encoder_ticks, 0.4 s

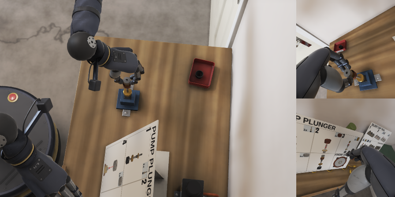R joints 97 14 -74 81 -120 93 -118, 622 -8 312, 0 0 -100, 100 0 0, 96, tips 15 -12 123, 21 106 124, 4 106 125, -13 107 122, -28 104 102. L joints 72 63 -72 118 47 -102 97, 511 343 146, 0 0 -100, -66 -75 0, 18, tips 16 -30 124, 24 -63 125, 6 -64 125, -10 -40 61, -22 -40 54. Torso joints 720. Base. Camera 927 -73 1360, -25 31 -92, 77 64 1
3153,2212,1208,2971,686,3103,704,96,15,-12,123,21,106,124,4,106,125,-13,107,122,-28,104,102,2866,2764,1230,3389,2581,890,3147,18,16,-30,124,24,-63,125,6,-64,125,-10,-40,61,-22,-40,54,720,0,0,2048

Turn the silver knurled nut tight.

3155,2211,1209,2972,687,3105,705,96,15,-12,123,21,106,124,4,106,125,-13,107,122,-28,104,102,2918,2720,1175,3353,2609,812,3272,0,17,-44,120,22,-55,124,6,-58,123,-10,-40,63,-21,-40,57,718,0,0,2048
